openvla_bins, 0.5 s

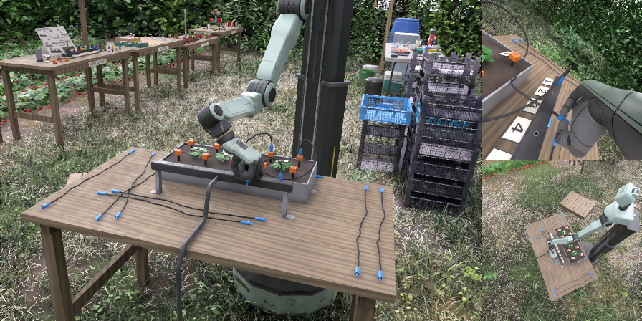R 26 75 1445, 2 93 36, 93 12 -36, 0, tips 19 44 127, 25 66 131, 8 54 76, -13 51 68. Base. Camera 1507, 3 -93 -38

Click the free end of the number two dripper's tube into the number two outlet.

129 101 117 166 179 123 0 128 128 128 128 128 128 128 128 128 128 128 128 128 128 128
